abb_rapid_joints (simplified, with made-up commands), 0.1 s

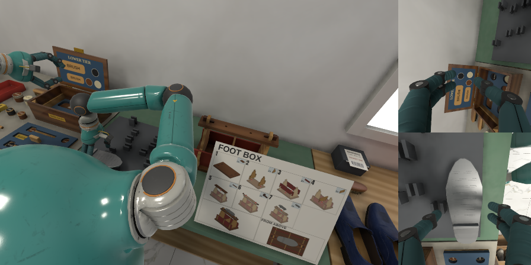R joints 110 23 -83 101 90 -80 -67, 358 92 81, 2 0 -100, -98 19 -2, 85, tips 0 -52 145, 12 51 147, -12 51 147. L joints 67 114 -34 138 -110 34 -118, 490 249 338, 82 -34 -47, -49 3 -87, 32, tips 0 25 145, 12 -24 146, -12 -24 146. Torso joints 441. Base. Camera -151 -279 711, 75 0 -66, 9 -99 11
T_ROB_R: MoveAbsJ [110.4,22.5,-83.4,101.2,90.2,-80.4,-67.1], v10, fine, tool0;
T_ROB_R: g_MoveTo 85.4;
T_ROB_R: Set_thumb [0.0,-51.8,145.5];
T_ROB_R: Set_index [11.5,50.6,146.7];
T_ROB_R: Set_middle [-11.5,50.9,146.6];
T_ROB_L: MoveAbsJ [67.0,114.4,-34.2,137.9,-109.7,33.6,-117.6], v10, fine, tool0;
T_ROB_L: g_MoveTo 32.0;
T_ROB_L: Set_thumb [0.0,25.4,145.0];
T_ROB_L: Set_index [11.5,-23.7,146.4];
T_ROB_L: Set_middle [-11.5,-23.7,146.2];
Set_torso [441.0];
Set_base [0.0,0.0,0.0];

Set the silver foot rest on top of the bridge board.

T_ROB_R: MoveAbsJ [109.4,21.9,-84.5,101.0,88.8,-79.8,-67.0], v150, fine, tool0;
T_ROB_R: g_MoveTo 86.0;
T_ROB_R: Set_thumb [0.0,-52.0,145.5];
T_ROB_R: Set_index [11.5,51.2,146.6];
T_ROB_R: Set_middle [-11.5,51.2,146.6];
T_ROB_L: MoveAbsJ [67.0,114.4,-34.1,137.9,-109.8,33.7,-117.5], v10, fine, tool0;
T_ROB_L: g_MoveTo 32.5;
T_ROB_L: Set_thumb [0.0,25.7,144.9];
T_ROB_L: Set_index [11.5,-23.8,146.3];
T_ROB_L: Set_middle [-11.5,-23.3,146.3];
Set_base [-0.1,0.0,0.0];
